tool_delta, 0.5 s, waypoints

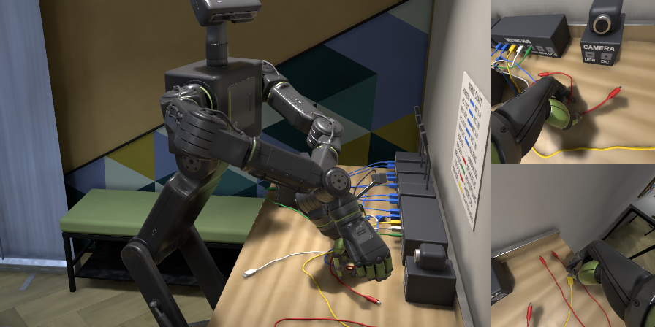R 285 645 1047, 29 94 18, 34 8 -94, 0, tips 10 46 123, 21 48 123, 7 44 68, -10 41 61, -22 40 55. L 257 768 1262, -2 92 -38, -86 -21 -46, 12, tips 15 -28 124, 15 -66 125, 7 -43 72, -10 -40 62, -22 -40 56. Base. Camera 794, 0 35 94, 100 0 0

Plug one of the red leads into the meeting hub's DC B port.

R500501500t502500501i500500500m499500501r500500501l500500500 L497470439490505515501t500501500i500499500m500500502r500500504l501500502 B500500500
